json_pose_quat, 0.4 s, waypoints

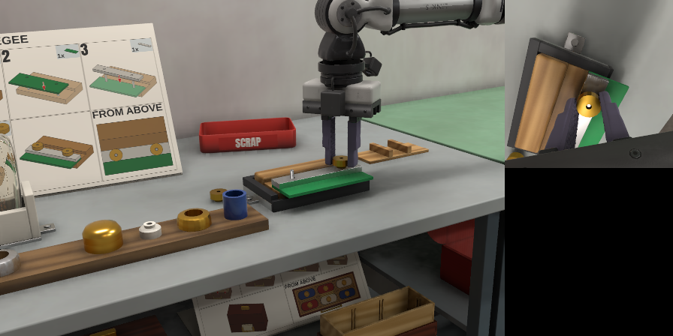R 612 197 859, 1 0 -100, -68 -74 0, 27. Base. Camera -200 514 1128, 93 -20 -31, -22 -97 -5
{"arm": {"position": [0.612, 0.197, 0.859], "rotation": [0.001, -0.931, 0.364, -0.003], "gripper": 0.027}, "base": [0.000, 0.000, 0.000]}

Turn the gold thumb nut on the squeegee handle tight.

{"arm": {"position": [0.612, 0.198, 0.859], "rotation": [0.000, -0.830, 0.558, -0.003], "gripper": 0.039}}
